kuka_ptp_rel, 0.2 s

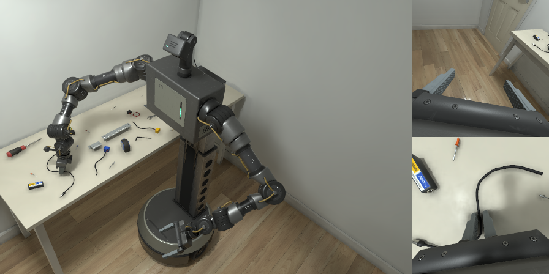R joints 66 38 -101 74 -56 -23 -19, 559 -373 14, 18 -14 -97, -61 -79 0, 14. L joints -9 63 -21 109 -17 -6 -127, 467 371 120, 68 -47 -55, -55 -83 3, 110. Torso joints 860. Base. Camera 949 877 1404, -58 -45 -67, -69 71 12

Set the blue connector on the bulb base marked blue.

R: PTP_REL {A1 0.00, A2 0.04, A3 0.00, A4 0.06, A5 0.01, A6 -0.01, A7 0.01}
R: GRIP(22.0)
L: PTP_REL {A1 -0.04, A2 0.02, A3 0.01, A4 0.06, A5 0.03, A6 -0.04, A7 0.00}
